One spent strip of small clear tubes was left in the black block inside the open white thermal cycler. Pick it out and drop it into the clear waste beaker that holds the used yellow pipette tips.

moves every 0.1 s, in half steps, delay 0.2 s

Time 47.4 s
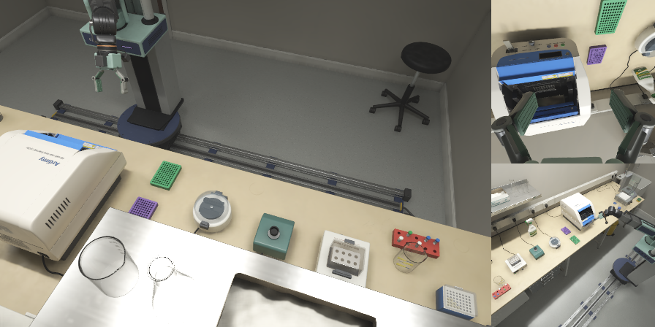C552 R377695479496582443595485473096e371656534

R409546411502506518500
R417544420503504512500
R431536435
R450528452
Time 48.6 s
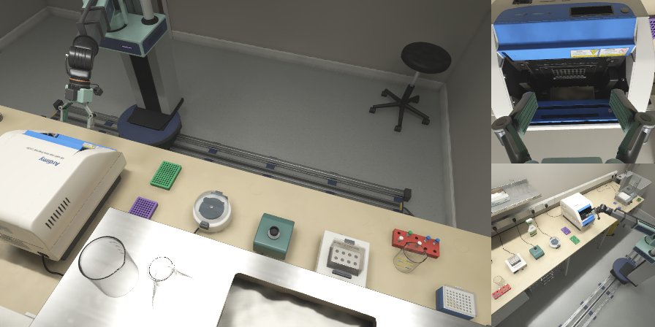C552 R351709454481579441595500469096e357668511

R472538435489500505500
R464544423486500504500
R462550420486500504500
R465550425488500503500
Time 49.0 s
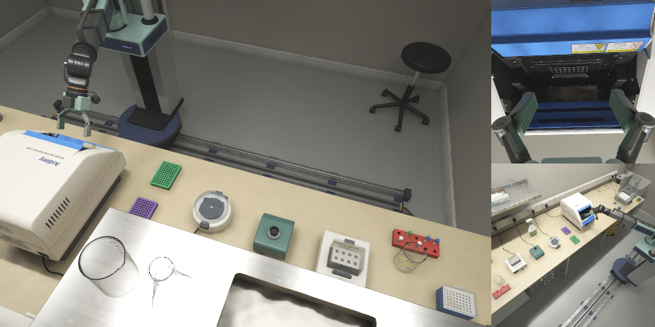C552 R347714445479575437595500469096e354675505

R473548436491500504500
R480542451
R485538467
R491530479
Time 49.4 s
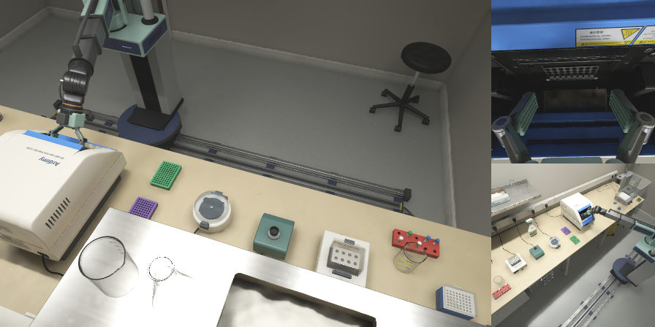C552 R343721435478571433595500469096e351681498

R495522489
R498514494
hold
hold
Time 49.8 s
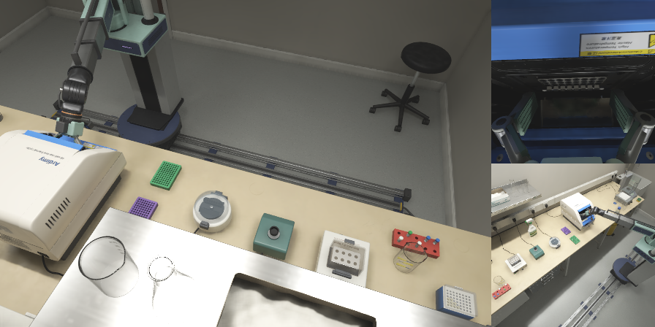C552 R341726431477571433595501469096e350687494

hold
R500500500500500500481
hold
hold
hold
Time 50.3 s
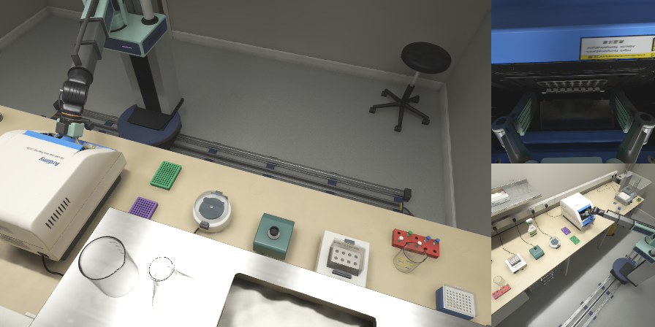C552 R341726431477571433595501469096e350687494

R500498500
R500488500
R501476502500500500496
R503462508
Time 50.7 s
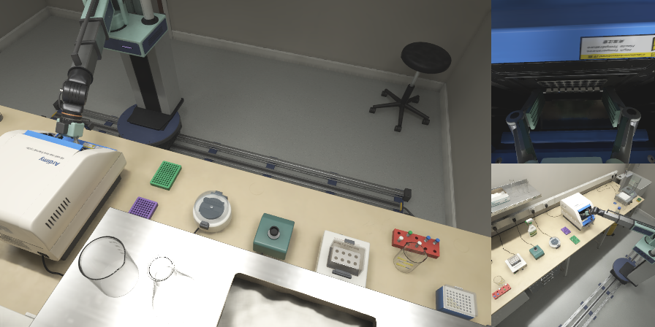C552 R341726431477571433595501469079e350687494

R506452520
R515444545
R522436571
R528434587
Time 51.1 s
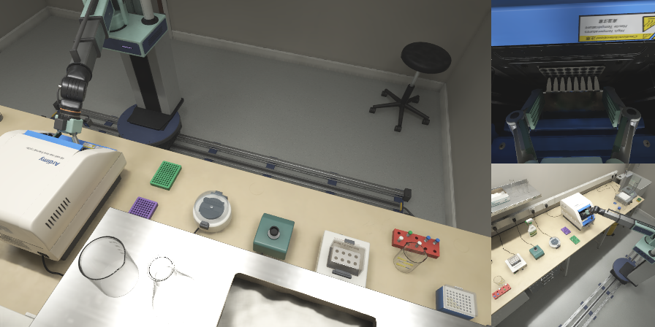C552 R341721432477571433595501469080e350683495

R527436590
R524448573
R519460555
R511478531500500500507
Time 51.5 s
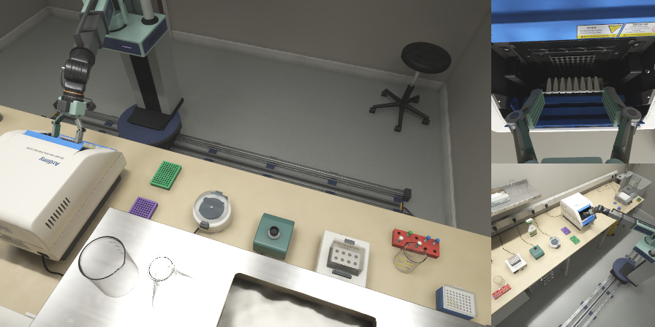C552 R345711444478571433595500469080e353674507

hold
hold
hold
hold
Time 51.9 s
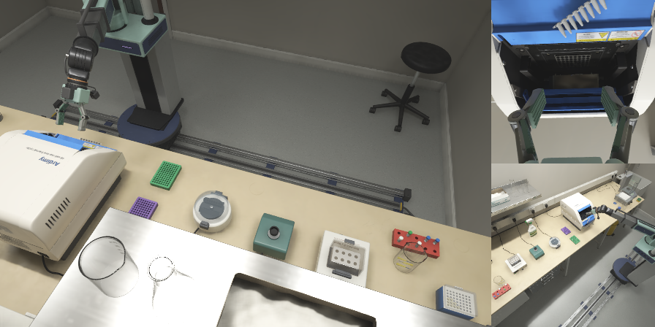C552 R347706451477571433595500469077e355670514

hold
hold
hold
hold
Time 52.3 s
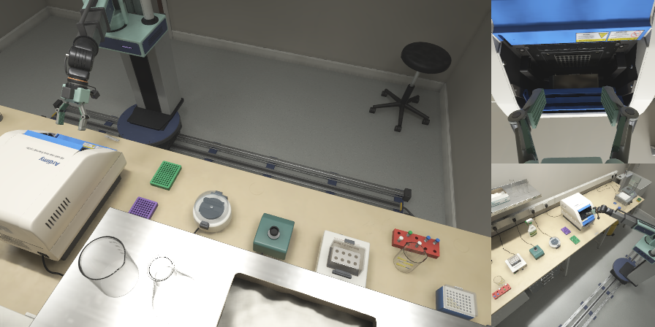C552 R348706451478571433595500469077e355670514

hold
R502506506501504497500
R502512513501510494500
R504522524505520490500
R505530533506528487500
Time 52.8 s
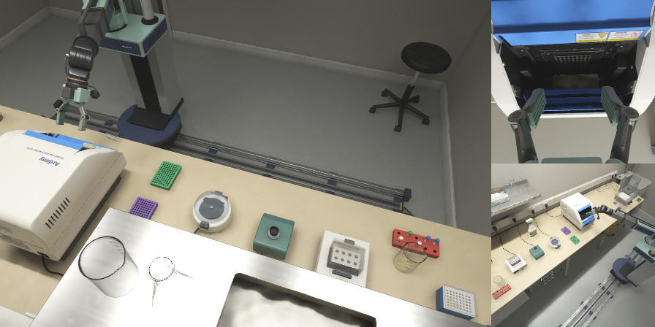C552 R348706452477571433595500468077e355670514

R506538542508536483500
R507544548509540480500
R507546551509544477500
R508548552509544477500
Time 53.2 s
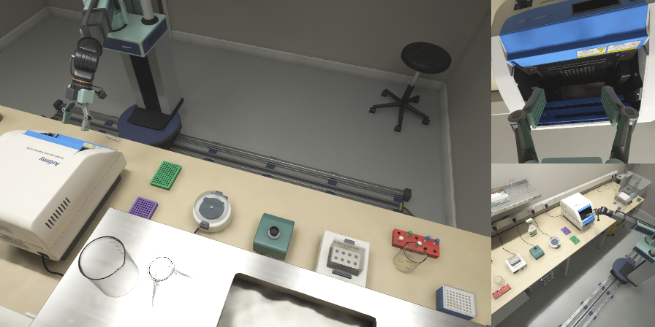C552 R349711457473575439588494454077e358672515

R509548551509544477500
R509546551510544479500
R509546551510544479500
R508546552510544479500
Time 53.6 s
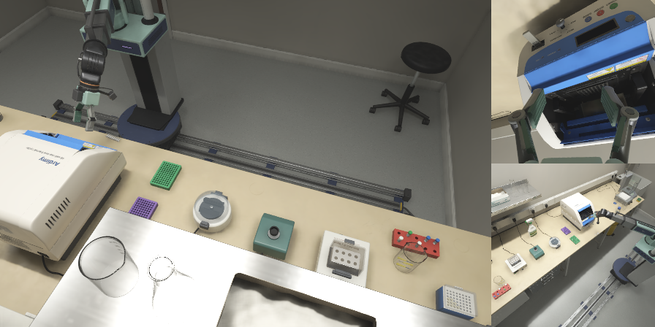C552 R350720466469582451571486431077e361676518

R508548552509544477500
R510548553509542477500
R510548553509542477500
R510546553509542477500
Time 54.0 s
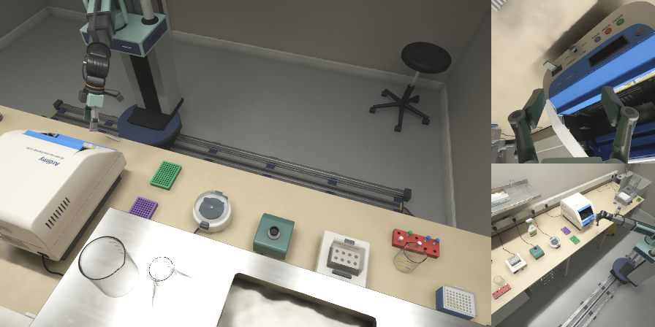C552 R351726474469587462552483417077e362679519

R509546551509544477500
R509546551510544479500
R508546549510544479500
R509548547509544477494
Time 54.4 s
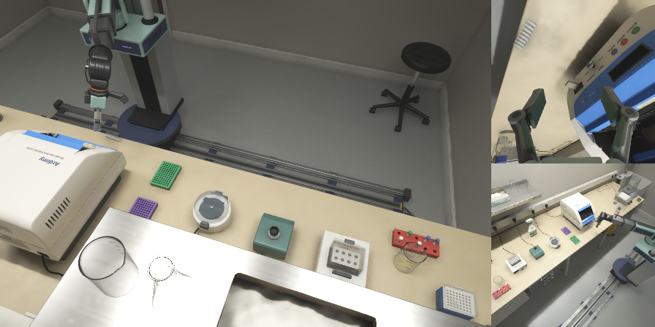C552 R353735483473593475525482405077e362684521

R508548542509544477500
R508548538509544477486
R506550532511542476500
R506550527511542476493
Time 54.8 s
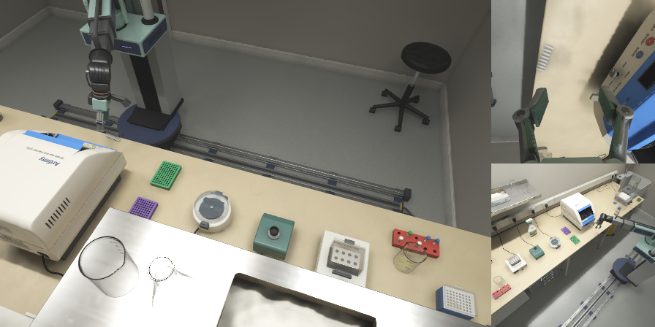C552 R354742490479596484503484401068e360688523

R505550523509542477500
R507550522510544479493
R505548518509542480500
R504542517507536481500
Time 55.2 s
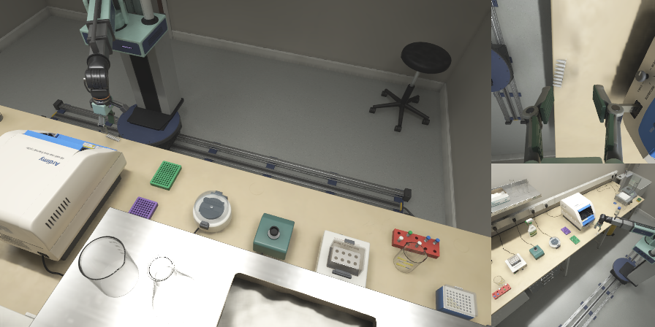C552 R355751495490599495474492404048e356695522

R503534512506528484500
R504524509504520488500
R502514506503512493500
R499508503501506497497
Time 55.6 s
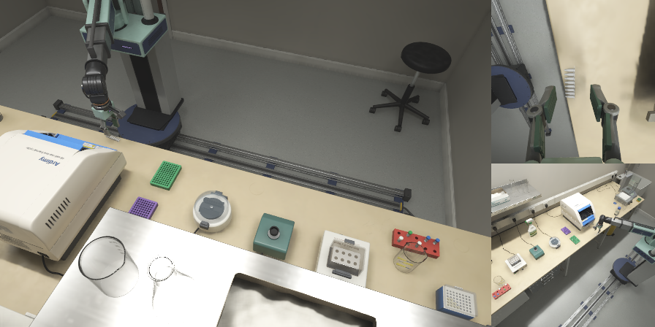C552 R356757497499600499457499410048e352699522

hold
hold
hold
hold
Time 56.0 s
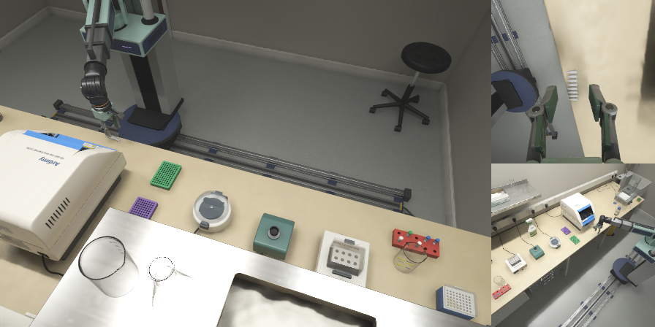C552 R356758497500600500455500411045e351700522

hold
R500516500500500500495
R501532502498498501486
R503552501497498502500
R504562502
R503556501497498502500
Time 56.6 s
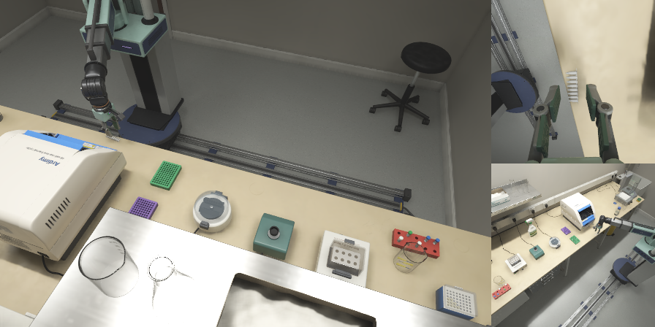C552 R356760497500600500455500411031e351702522

R501544502
R500530500
R499522503
R500514500
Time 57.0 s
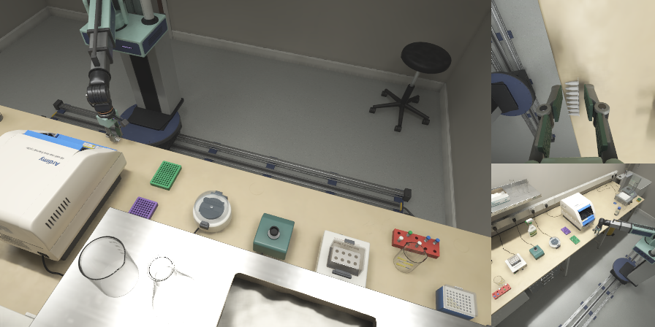C552 R357769497499600498456498410031e352710523

hold
hold
R500502500500500500486
hold
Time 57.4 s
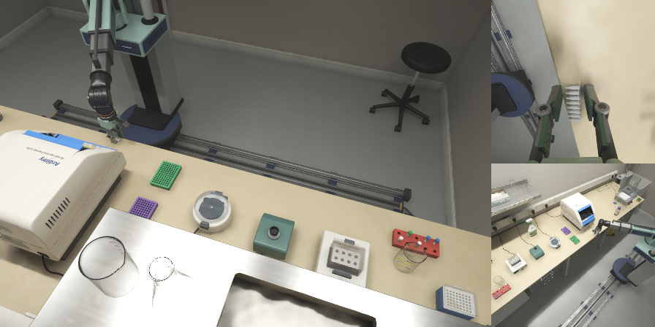C552 R356771498499600498456497410031e352712523

hold
hold
hold
hold
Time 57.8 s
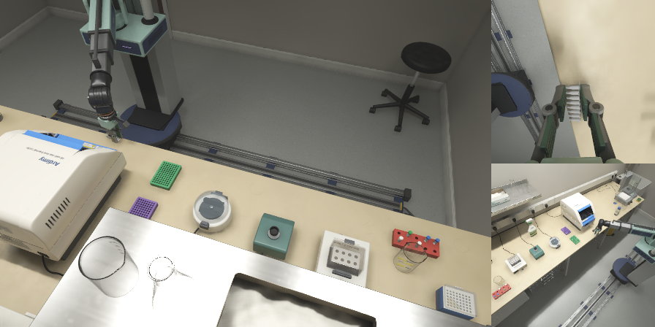C552 R357771498499600498456498410020e352712523

R499502498
R499492496500500500507
R498478494
R502456484
R503440475
R505434463
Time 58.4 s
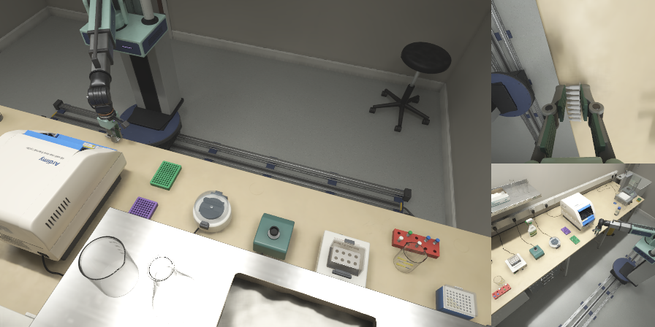C552 R356768497499600498456497410020e352709523

R504436459
R503446465
R503458472
hold
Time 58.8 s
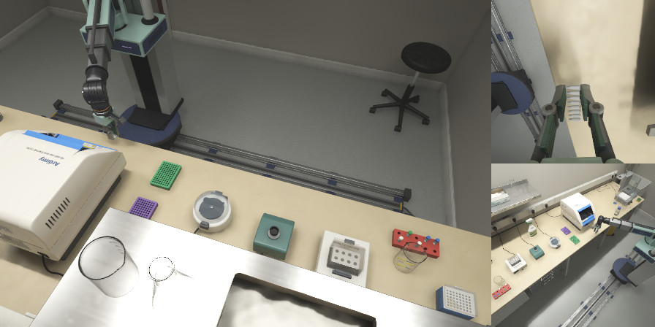C552 R357759492499600498456498410020e353703518

R500488493
hold
hold
hold
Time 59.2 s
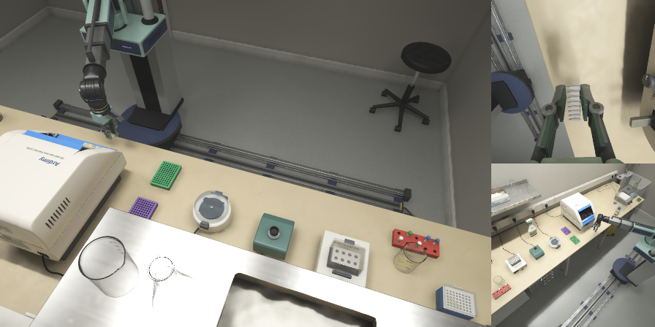C552 R357755489499600498456498410020e353698515

R515492493498502497500
R532484487496502493500
R557468475491504487500
R580456465487506480500
R598444456484508475500
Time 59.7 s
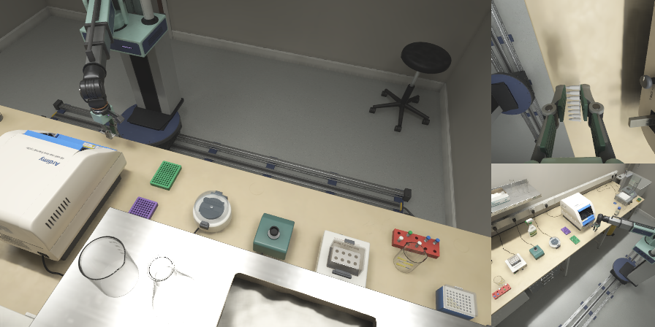C552 R360754488501600496455497411020e355696514

R612436449481508471500
R617432445482510469500
R620434443482508469500
R621436440482508469500
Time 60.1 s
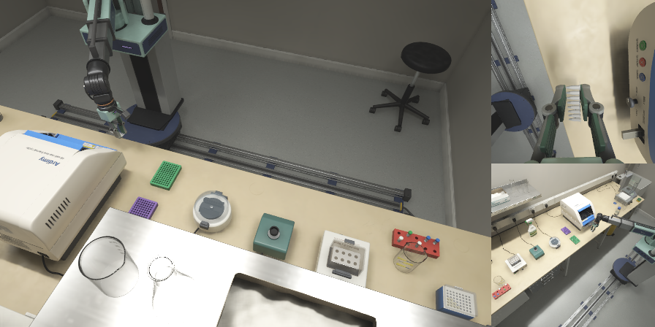C552 R373746482512599489452496413020e360691512

R621440436481508471500
R621444433483508473500
R621448429484508475500
R621452426485508474500
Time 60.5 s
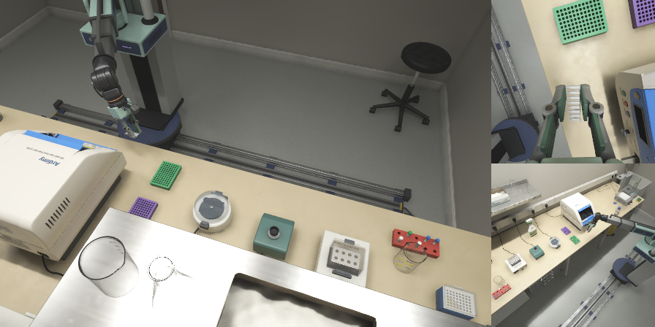C552 R395734471529593477446496416020e373683507

R619456423486508475500
R620460420488506477500
R617464416487506480500
R618470414488506482500
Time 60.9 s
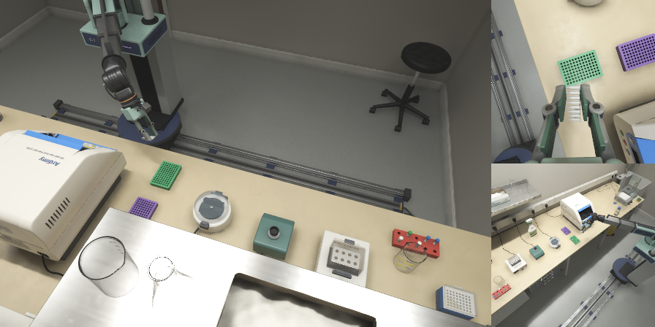C552 R414727459540586468442497419020e385680499

R616474410488506482500
R615476409489506483500
R613478410489504483500
R613478410489504483500
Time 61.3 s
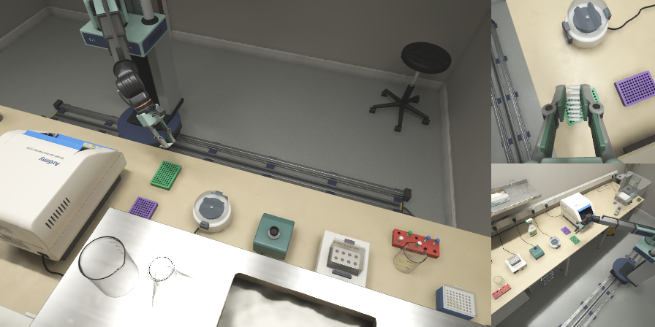C552 R431722447546580462439497420020e395679491

R611478411489504483500
R606478414490504485500
R597480422491504487500
R577484438492504488500
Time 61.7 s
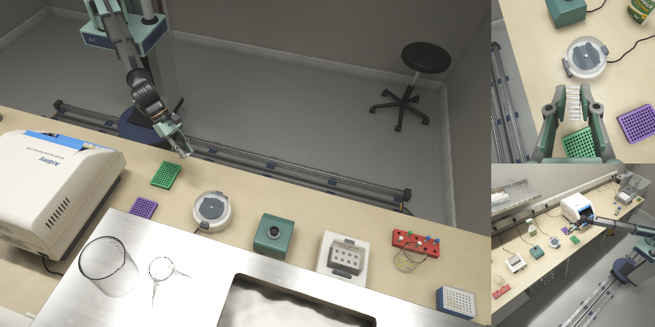C552 R451718430553573456437499422020e412679476

R554488455
R532494477497502495500
R514496489
hold
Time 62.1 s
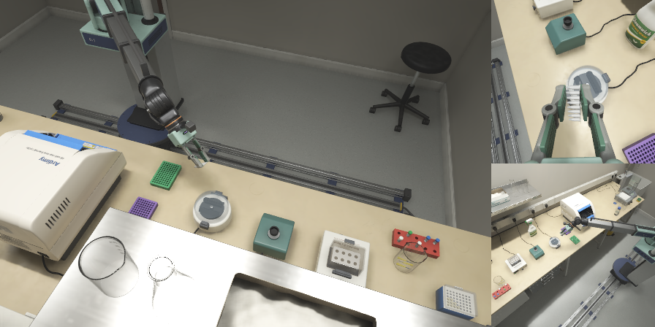C552 R464716420556568452436499424020e421679469

hold
R500500500
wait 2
B500501500
B500503500
B500505500
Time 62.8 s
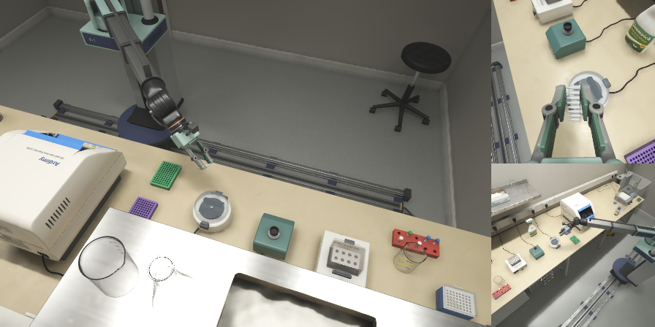C552 R465715419556567452435500424020e422679469

B500506500
B500507500
B500508500
B500509500
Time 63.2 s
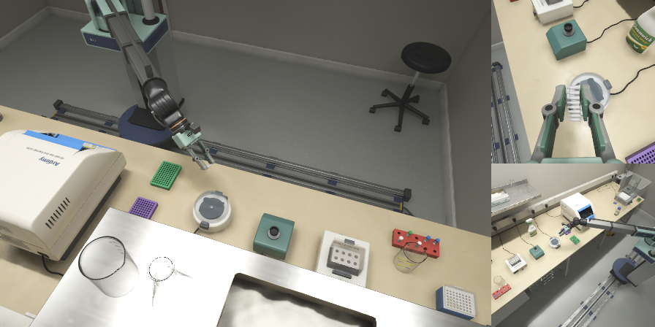C552 R467715419556567452435500424020e424679468

B500510500
B500510500
B500511500
B500511500
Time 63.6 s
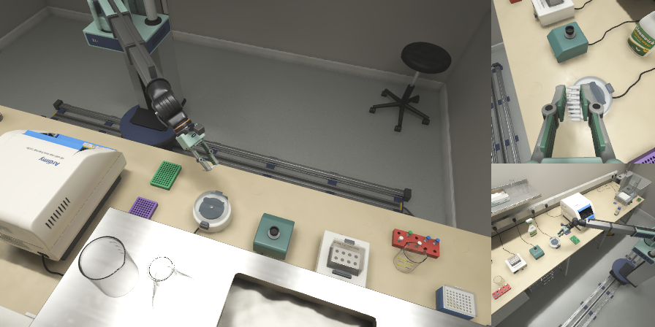C552 R470715418556567452435500424020e427679467

B500511500
B500510500
B500510500
B500509500
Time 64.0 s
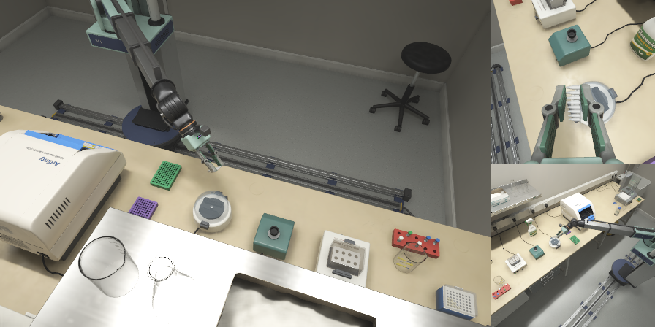C552 R474716416556567452435500424020e431679466

B500508500
B500507499
B500506499
B500505500
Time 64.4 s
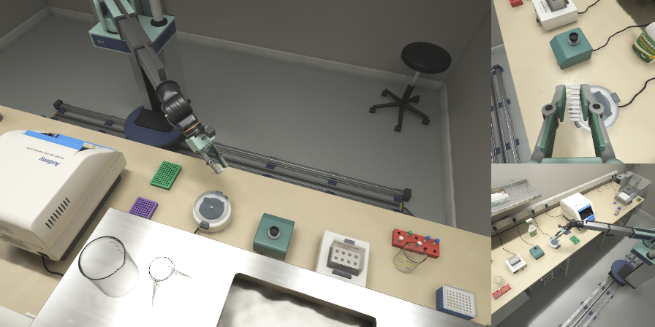C552 R478716415556567452435500424020e434679464

hold
B500502500
hold
B500502500
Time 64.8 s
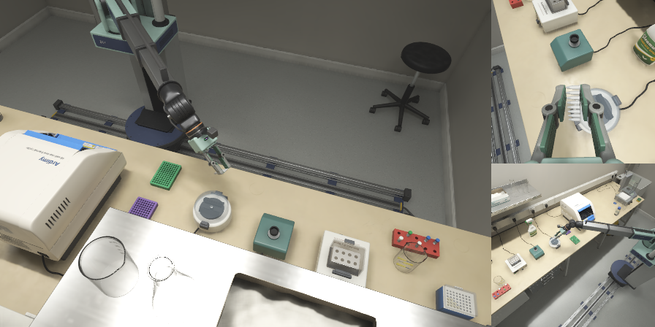C552 R480716414556567452435500424020e436679464

B500503500
B500504500
B500506500
B500507500
